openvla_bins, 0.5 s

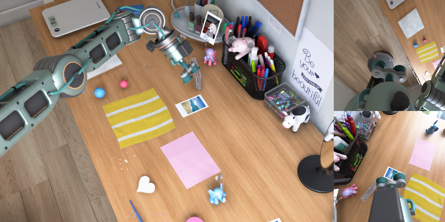R 70 -101 1143, 58 75 32, -46 62 -63, 40. L -449 -289 992, 7 61 79, 94 23 -25, 40. Camera 1707, -7 -60 -79

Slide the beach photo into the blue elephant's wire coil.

134 142 131 184 137 173 255 128 128 128 128 128 128 255
